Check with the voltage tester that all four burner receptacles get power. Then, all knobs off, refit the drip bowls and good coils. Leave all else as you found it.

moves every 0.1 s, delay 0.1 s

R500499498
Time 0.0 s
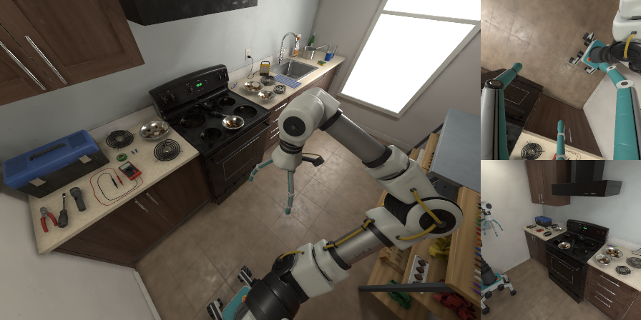C551 R532627325500600500425500433175t500404700i583548700m417548700e604593287 E458550

hold
R498500499500500501500
R496501501500499504500
R493502504500498507500e507509504
R490503507500497510500e509511504
R486504509501497512500e511513504
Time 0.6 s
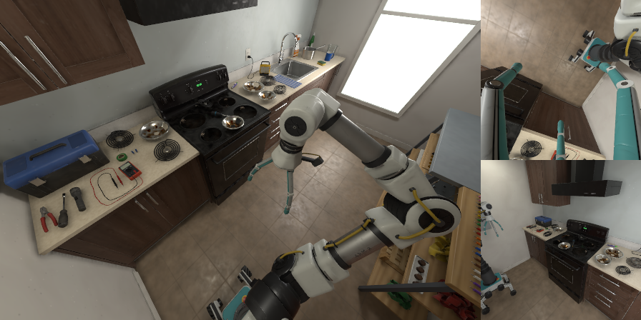C551 R531627325498600500426498433175t500404700i583548700m417548700e605594288 E458550

R482505511501496515500e513517507
R479505513501496518500e515520508
R475503516501496522500e516524509
R472501518501496525500e517527510
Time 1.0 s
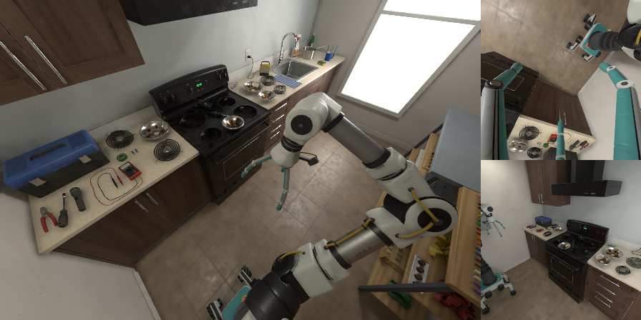C551 R525629329483598500430488430175t500404700i583548700m417548700e608598289 E458550

R469498521502496527500e518530511
R466494523503497529500e518532513
R464490526503497531500e518535515
R464485528504499533500e517537516
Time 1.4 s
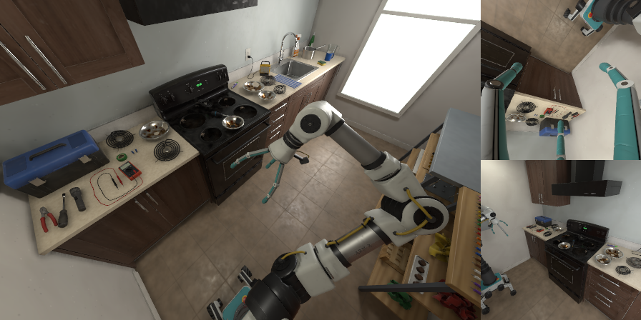C551 R512629337451587500441467426175t500404700i583548700m417548700e613606292 E458550

R464480532504500535500e515540518
R465476535504502536500e514542519
R467473539504504537500e511544521
R470470543504507536500e508545523
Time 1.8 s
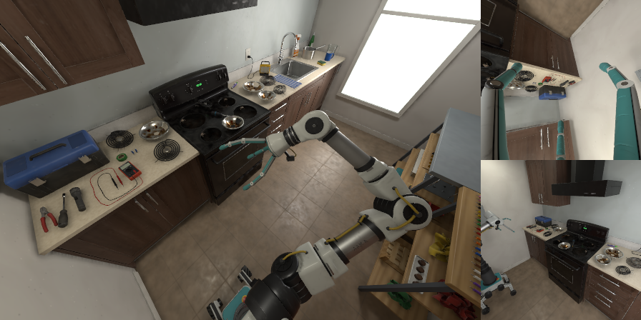C551 R497621349421561502459450424175t500404700i583548700m417548700e617618298 E458550

R474469547503509536500e505546524
R478470551502511535500e502546526
R481473555500514534500e498545527
R484478558499517532500e495543527
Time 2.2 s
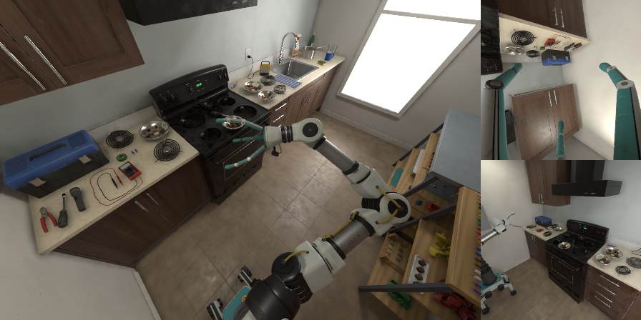C551 R488610363405528510474440424175t500404700i583548700m417548700e619632306 E458550

R485485560497519529500e491541528
R486493562496521525500
R486502562494522521500
R485512561492523517500
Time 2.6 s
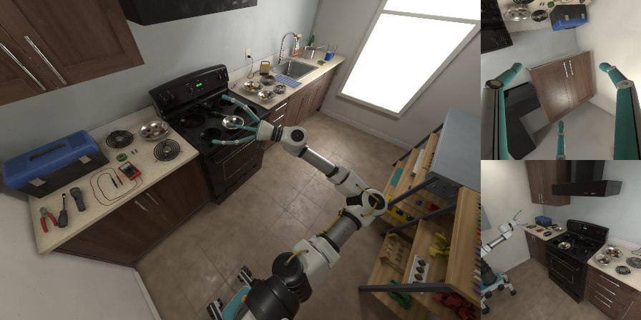C551 R482601388406490531485430430175t500404700i583548700m417548700e616645316 E458550

R483522558491523513500
R479531554490524508500
R476539548489524504500e466528535
R473547540488524499500e463523534
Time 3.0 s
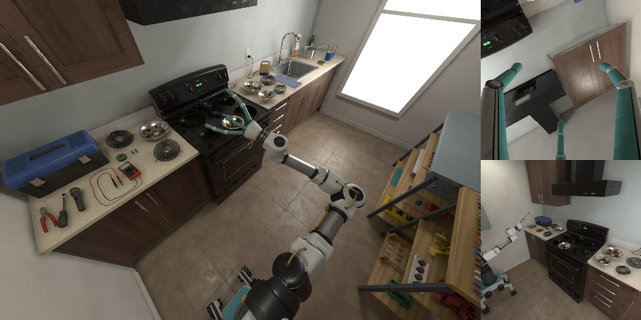C551 R478608411420479556481421442175t500404700i583548700m417548700e608656327 E458550

R472552531488523494500e462512531
R471555521489521489500e462506528
R471557514489520485500e460503527
R471556507491518481500e457500526
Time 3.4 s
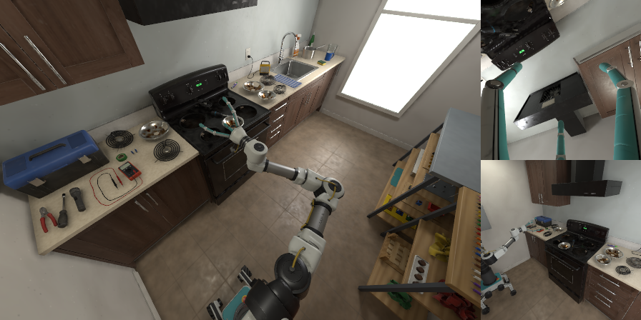C551 R471624424435489575467415459175t500404700i583548700m417548700e595662338 E458550

R470553502493517477500e452497526
R469548497496515474500e451493524
R472542492497514472500e448490522
R477536488499513471500e451487518
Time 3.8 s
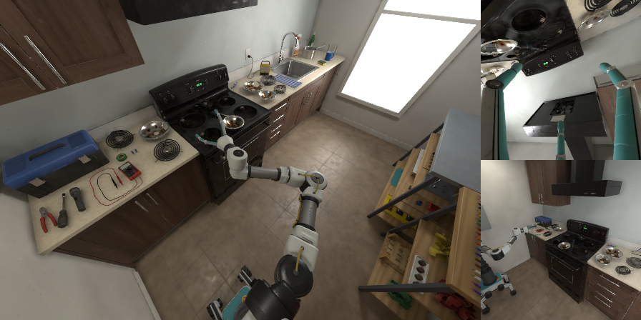C551 R461647428454512588438425478175t500404700i583548700m417548700e580661347 E458550

R482528484500512471500e452486515
R487521482501511471500e455485512
R491515481501510473500e458484509
R494509482502510474500e464481506
